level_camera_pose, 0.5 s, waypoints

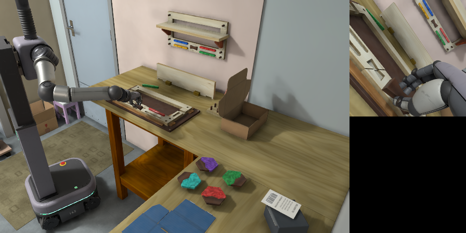R -194 753 1325, 23 95 23, 56 -32 76, 9, tips 13 28 105, 20 50 105, 6 49 106, -8 36 47. Base. Camera 1728, 0 53 85, 100 -1 0
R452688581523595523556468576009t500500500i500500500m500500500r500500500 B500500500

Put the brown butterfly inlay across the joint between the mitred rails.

R454697603523595523557468576000t500514495i499495498m499492496r500499501
